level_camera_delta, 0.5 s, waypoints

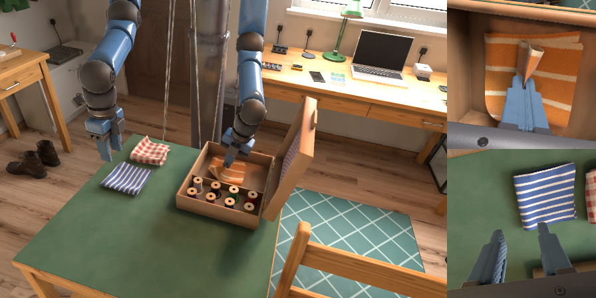R -273 528 630, -1 100 0, 27 0 96, 40. L 63 636 735, -23 97 10, 91 25 -32, 2. Base. Camera 1465, 5 62 79, 100 -8 0

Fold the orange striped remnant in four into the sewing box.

R500500500 L489505504492499479501 B500500500
